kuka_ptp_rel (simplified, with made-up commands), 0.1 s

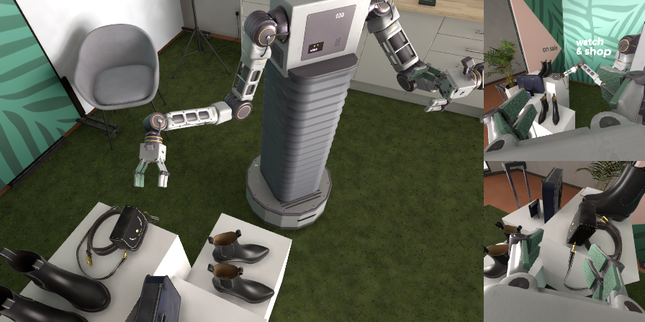R joints -1 12 76 99 -130 71 -42, 324 -814 118, 79 -34 -51, -46 -88 -13, 80. L joints 37 23 -13 98 -64 88 -37, 534 67 428, -22 -97 -9, -95 19 24, 112. Torso joints 508. Camera 1056 -718 1021, -60 22 -77, 36 93 -2

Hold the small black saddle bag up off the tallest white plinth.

R: PTP_REL {A1 0.99, A2 1.17, A3 -0.36, A4 -3.12, A5 -0.12, A6 -1.48, A7 -0.03}
R: GRIP(78.7)
